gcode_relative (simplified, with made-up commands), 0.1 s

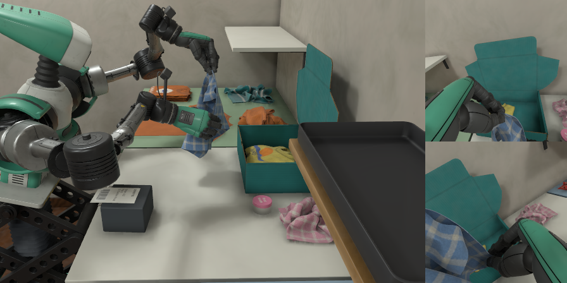R 573 -15 1006, 59 67 -45, 75 -66 0, 0, tips 15 37 126, 21 50 126, 5 51 126, -13 47 122, -28 48 109. L 563 37 1152, 37 -33 -87, -87 -44 -21, 0, tips 15 -41 125, 21 -52 126, 7 -50 126, -12 -47 122, -28 -49 110. Base. Camera 518 -1116 1418, 4 92 -40, 100 -4 0

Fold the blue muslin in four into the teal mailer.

T1 G91 G1 X1.3 Y-5.0 Z4.3 A-1.7 B0.6 C2.9 S0.0
T2 G91 G1 X0.2 Y3.1 Z0.5 A-0.1 B1.0 C-2.4 S0.0
